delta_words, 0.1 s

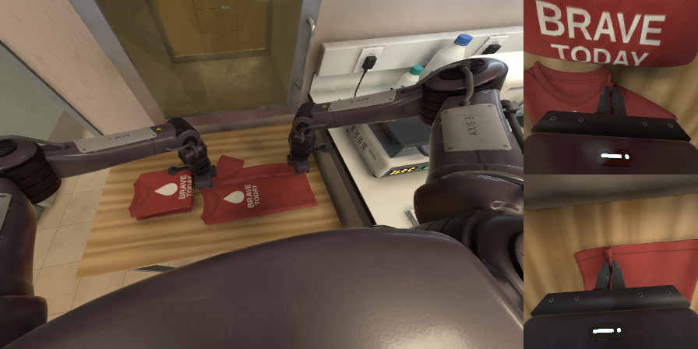R 148 627 390, 7 100 2, 18 0 -98, 5. L -208 628 327, 1 100 0, -17 0 98, 5. Base. Camera 642, 0 86 51, 100 0 0

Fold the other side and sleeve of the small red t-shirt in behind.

R right 2 down 3 near 3 tipaway 0 open 2 L down 4 near 3 tipaway 0 open 2 B500500500
